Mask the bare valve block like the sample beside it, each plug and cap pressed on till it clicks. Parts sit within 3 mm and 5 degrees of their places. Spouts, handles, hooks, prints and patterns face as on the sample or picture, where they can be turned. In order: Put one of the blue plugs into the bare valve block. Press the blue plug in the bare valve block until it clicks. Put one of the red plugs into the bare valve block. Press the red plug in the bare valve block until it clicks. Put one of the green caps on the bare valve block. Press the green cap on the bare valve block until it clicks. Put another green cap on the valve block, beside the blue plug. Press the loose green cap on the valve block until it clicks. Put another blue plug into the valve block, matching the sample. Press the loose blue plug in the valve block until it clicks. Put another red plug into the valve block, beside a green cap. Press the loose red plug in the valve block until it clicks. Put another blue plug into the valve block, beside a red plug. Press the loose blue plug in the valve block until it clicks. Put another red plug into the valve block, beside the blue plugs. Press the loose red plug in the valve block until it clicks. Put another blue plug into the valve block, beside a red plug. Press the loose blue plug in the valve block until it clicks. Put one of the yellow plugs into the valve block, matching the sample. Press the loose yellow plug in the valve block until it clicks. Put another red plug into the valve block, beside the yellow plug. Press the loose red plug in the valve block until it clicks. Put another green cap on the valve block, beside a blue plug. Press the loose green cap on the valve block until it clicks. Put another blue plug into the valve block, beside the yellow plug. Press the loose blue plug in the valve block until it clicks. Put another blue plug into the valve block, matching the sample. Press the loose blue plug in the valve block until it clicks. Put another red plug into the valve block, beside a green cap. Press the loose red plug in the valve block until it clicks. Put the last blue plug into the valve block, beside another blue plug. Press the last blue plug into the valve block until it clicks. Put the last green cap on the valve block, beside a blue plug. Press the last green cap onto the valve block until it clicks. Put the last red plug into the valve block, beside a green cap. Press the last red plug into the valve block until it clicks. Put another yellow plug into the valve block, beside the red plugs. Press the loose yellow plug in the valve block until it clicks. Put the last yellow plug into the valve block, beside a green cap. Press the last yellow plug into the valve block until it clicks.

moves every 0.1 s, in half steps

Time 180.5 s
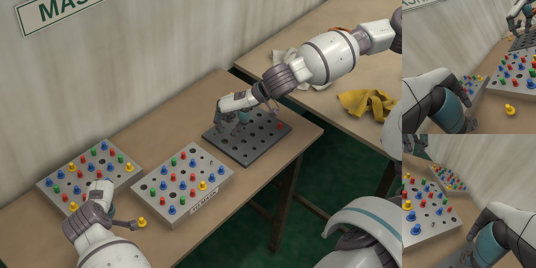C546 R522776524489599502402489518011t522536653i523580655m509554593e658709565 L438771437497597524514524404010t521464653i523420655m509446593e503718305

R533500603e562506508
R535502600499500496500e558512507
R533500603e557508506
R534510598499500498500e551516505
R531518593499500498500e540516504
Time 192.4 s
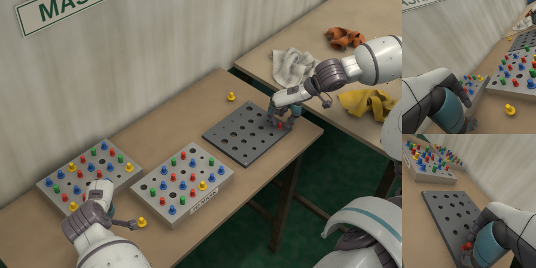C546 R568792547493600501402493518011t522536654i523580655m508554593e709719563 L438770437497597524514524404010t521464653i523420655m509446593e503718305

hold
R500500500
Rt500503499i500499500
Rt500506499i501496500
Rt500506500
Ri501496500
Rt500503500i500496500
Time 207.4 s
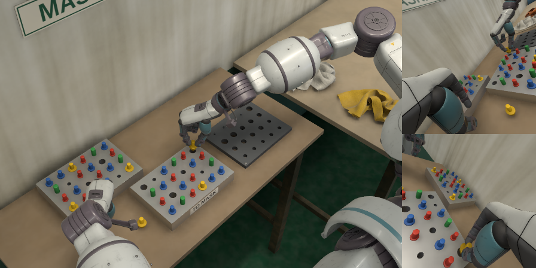C546 R493780512493600501402493518001t521541653i524570655m509555583e625704554 L438770437497597524514524404010t521464653i523420655m509446593e503718305

R500504500
hold
hold
hold
R499506502
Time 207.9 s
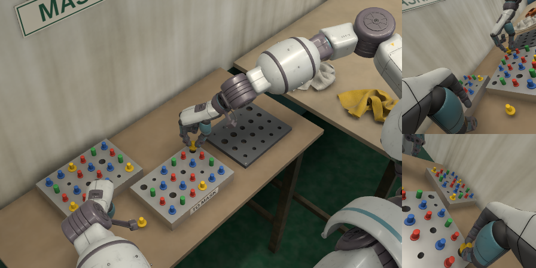C546 R493780512493600501402493518001t521541653i524570655m509555583e626705554 L438770437497597524514524404010t521464653i523420655m509446593e503718305

R499512504
R499516502
R500514500
R499516498
R500514500
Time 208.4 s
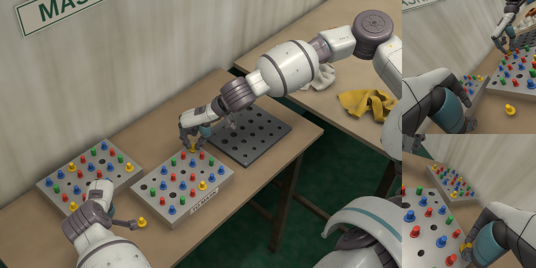C546 R492784512493600501402493518001t521541653i524570655m509555583e625707554 L438770437497597524514524404010t521464653i523420655m509446593e503718305

R500510500
hold
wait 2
Rt501503499i500497499
Rt501500500i500499500
Rt500499500i500501500
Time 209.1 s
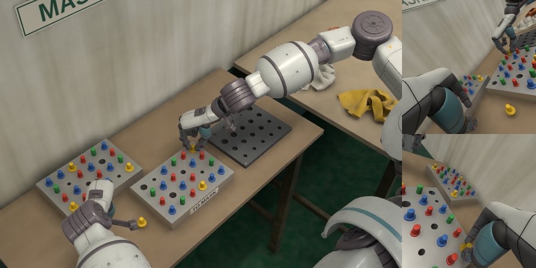C546 R492785512493600501402493518002t522541653i524571655m509555583e625708554 L438770437497597524514524404010t521464653i523420655m509446593e503718305

hold
Rt500499500i500501500
Rt500499500i500501500
Rt500495500i499506500m500500501
Rt500494500i499509500m500500503
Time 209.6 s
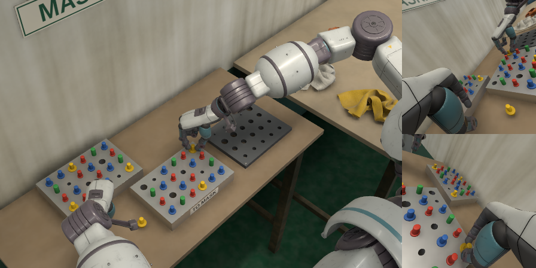C546 R492785512493600501402493518005t521538653i524573655m509555583e625708554 L438770437497597524514524404010t521464653i523420655m509446593e503718305

Rt500496500i499507500
Rt500499500m500500503
Rt500501500m500500503
Rt500502500
R500488500501502502500m500500503e501488498
R498464501502502506500m500500503e505478497
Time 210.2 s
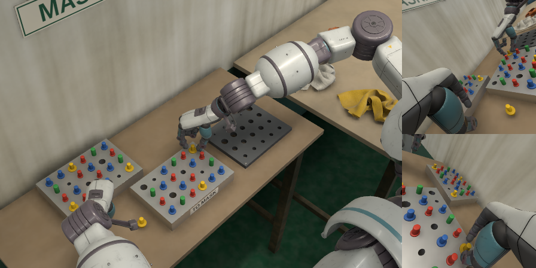C546 R492784512492600501402492518011t521536653i523580656m509555588e625707554 L438770437497597524514524404010t521464653i523420655m509446593e503718305

R488456503502500508500
R477472506503500510500m500500503
R475498507502500508500
R484518502m500500502
R496528499
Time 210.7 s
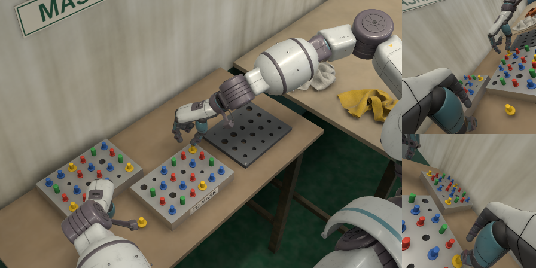C546 R488779513486599502403486518010t521537653i523580656m509555592e625707554 L438770437497597524514524404010t521464653i523420655m509446593e503718305

R504536499t500499500i500500499
R504538501e499518504
R501538502t500495501e496512501
R495522503t501492502
R493498504t501491502
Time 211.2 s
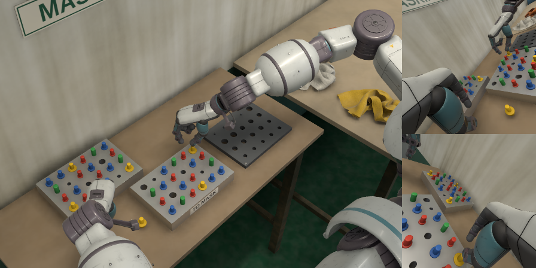C546 R489780513487599502403487518005t521542651i523580655m509555593e624707554 L438770436496597524514524404010t521464653i523420655m509446593e503718305

R490486503t501490503
R496488501t500492502
Rt500500501
R502496499t500503499
hold
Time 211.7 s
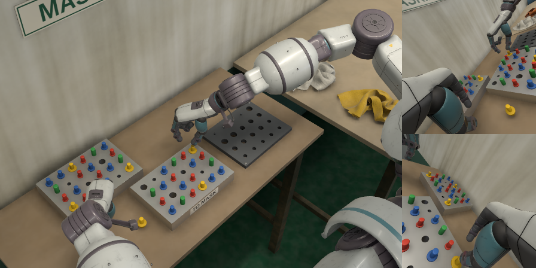C546 R488778513486599503403486518013t522534654i523580655m509555593e624706554 L438770437496597524514524404010t521464653i523420655m509446593e503718305

R498496501 L505504505
R500490500t499501500 L517506508496500499500
R502482499501506504500e503484497 L533510516491498498500
R504476499505516511500 L550516524487498499500
R505474497507524517500 L560524530485498498500
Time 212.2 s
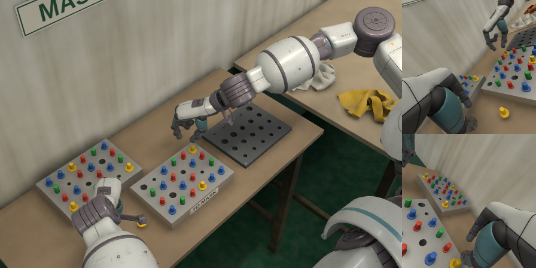C546 R488775513483599504404483523011t521536653i523580655m509555593e625704553 L444772440497598519515519403010t521464653i523420655m509446593e502718306

R509474494508528521500 L562528531483498498500
R510480491508528521500 L555530527485498498500
R510484491509524518500 L543532522489498499500
R510488489508522514500e491500496 L529530515493500498500
R511492487506518513500e485498491 L517526510
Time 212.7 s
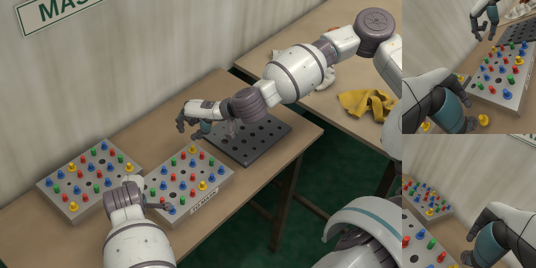C546 R490769512470594516416466541011t521536653i523580655m509555593e625705554 L457780445499600507517508402010t521464653i523420655m509446593e499722310

R510496489505516511500 L509518504
R508500492504512507500 L504510501
R507500494503508505500 L500502500
hold
hold
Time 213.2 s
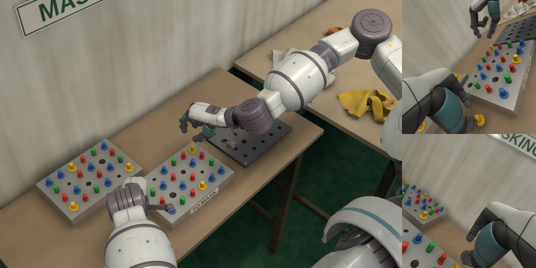C546 R491769510465591521422459548011t521536653i523580655m509555593e623706553 L458783446499600507516507402010t521464653i523420655m509446593e499722310

hold
L500516500
L502532499
L502540499
L500534500
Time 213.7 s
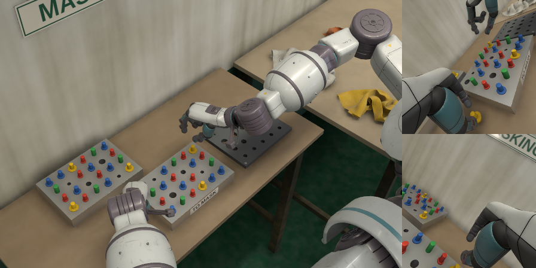C546 R491769510465591521422459548011t521536653i523580655m509555593e623705553 L458789446499600507516507402010t521464653i523420655m509446593e498723310

L500528500
L500520500
L500510500
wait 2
Lt500499500
Lt500495500i500503500
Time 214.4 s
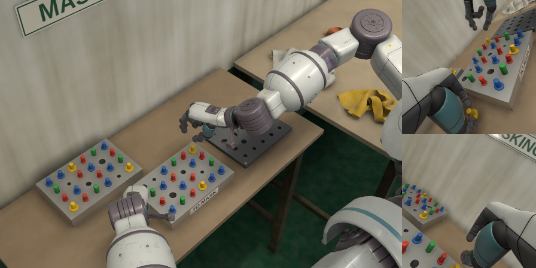C546 R491769510465591521422459548011t521536653i523580655m509555593e623705553 L458792446499600507516507402010t521464653i523420655m509446593e498723311

hold
Li500504500
Lt500496500i500504500
Li500504500
Lt500497500i500504500
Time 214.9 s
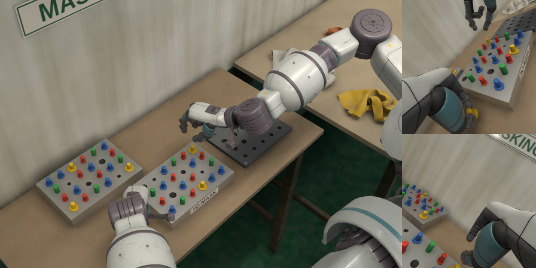C546 R491769510465591521422459548011t521536653i523580655m509555593e623705553 L458792446499600507516507402002t521458653i524425655m509446593e498723311

Lt500496500i501504500
Lt500499499i500501499
Lt500496499i500503499m500500497
Lm500501496
Lt501495499i501505499
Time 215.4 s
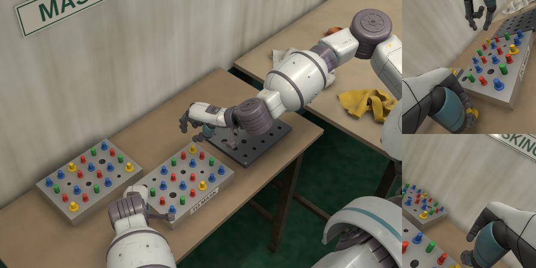C546 R491769510465591521422459548011t521536653i523580655m509555593e623705553 L458792446499600507516507402000t521456653i524427655m509446590e498723311

L500498500m500500496
L500492500m500500496
L500482500m500500496
L500466500m500500497
L501452504
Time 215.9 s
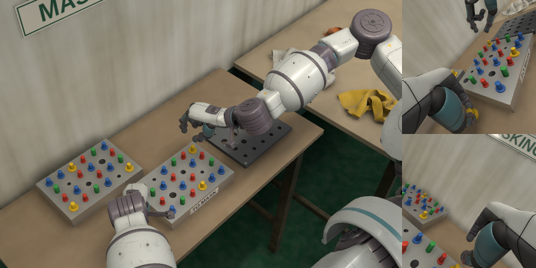C546 R491769510465591521422459548011t521536653i523580655m509555593e623705553 L458788446499600507516507402000t521456653i524427655m509446585e498723310

L500438515
L499432533
L497440559
L496456580
L495480592e444634602
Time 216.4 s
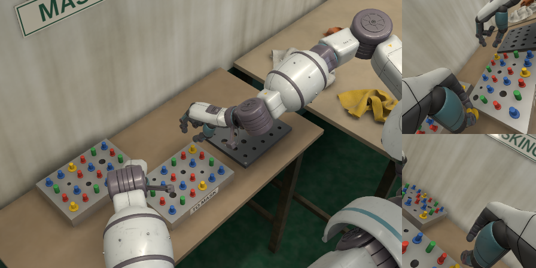C546 R492769510465591522422459548011t521536653i523580655m509555593e623705553 L458774456499600507516507402000t521456653i524427655m509446584e491739319

L495496592
L498516577
L500530556
L501536529
L501530510
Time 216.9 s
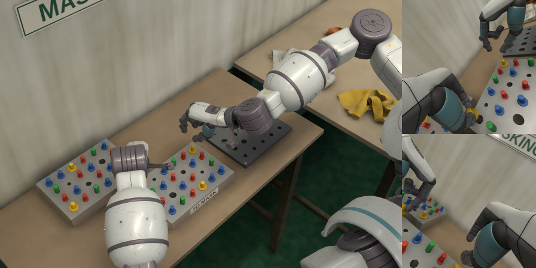C546 R491769510465591521422459548011t521536653i523580655m509555593e623705553 L457777473500600507516507402000t521456653i524427655m509446584e484758338

L500518500
hold
L500502500
hold
hold
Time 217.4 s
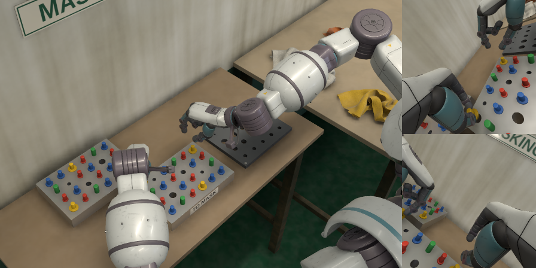C546 R491769510465591521422459548011t521536653i523580655m509555593e623705553 L457780473499600507516507402000t521456653i524427655m509446584e484758338

hold
L501504498
L501508498
L501512498
L501514498
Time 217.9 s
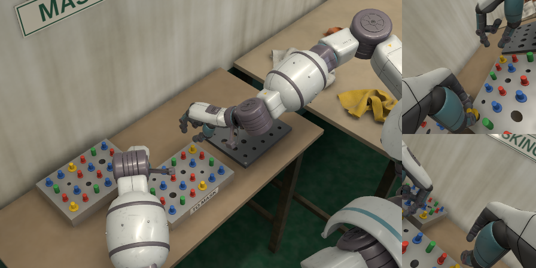C546 R491769510465591521422459548011t521536653i523580655m509555593e623705553 L457782473499600507516507402000t521456653i524427655m509446584e485758337

L500516500
L500516500
hold
hold
hold
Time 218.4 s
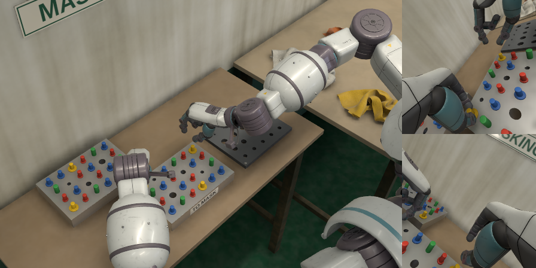C546 R491769510465591521422459548011t521536653i523580655m509555593e623705553 L457784473499600507516507402000t521456653i524427655m509446584e485758336

Lt501497499i500503499
L500500500t500499500i500501500
Lt500501500i500499500
hold
Lt500501500i500499500
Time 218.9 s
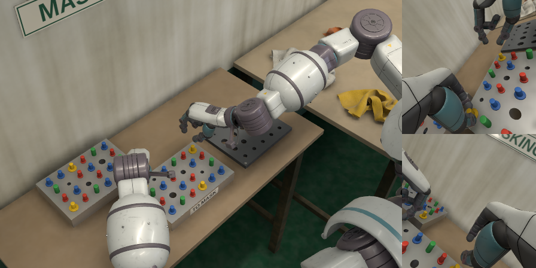C546 R491769510465591521422459548011t521536653i523580655m509555593e623705553 L457784473499600507516507402001t521458653i524426655m509446584e485758336

Lt500501500i500499500
Lt500503500i499497500
Lt500505500i499495500m500500503
Lt500505500m500501504
Lm500502505
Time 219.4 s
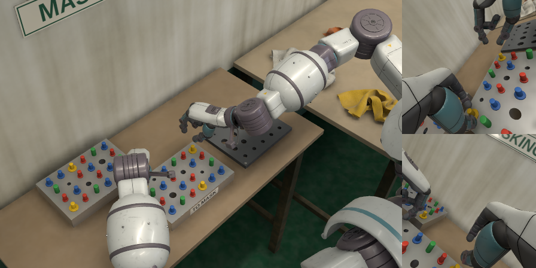C546 R491769510465591521422459548011t521536653i523580655m509555593e623705553 L457784473499600507516507402008t521463653i523421655m509446587e485758336

Lm500501504
Li500499500m500500503
L500496500m500499502
L501478502502500501500m500499502
L500460506507500502500m500499502
